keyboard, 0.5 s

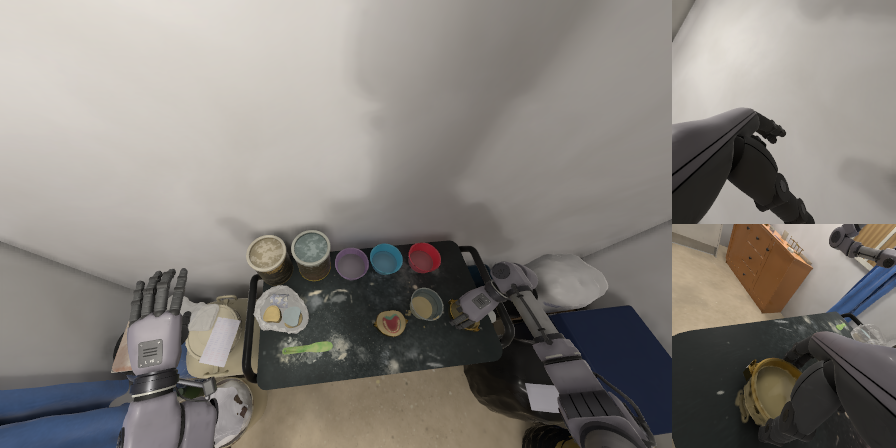R 443 822 140, 0 100 0, -84 0 -55, 76, tips 15 1 124, 25 91 125, 5 92 125, -12 43 55, -28 40 50. L -329 487 123, -30 49 82, -11 84 -54, 96, tips 15 12 123, 26 -105 124, 5 -106 125, -16 -106 122, -40 -102 103. Base. Head -10 58. Camera 852, 0 85 53, 100 0 0

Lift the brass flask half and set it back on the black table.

R> f12 w1 x15 thumb -1 0 0
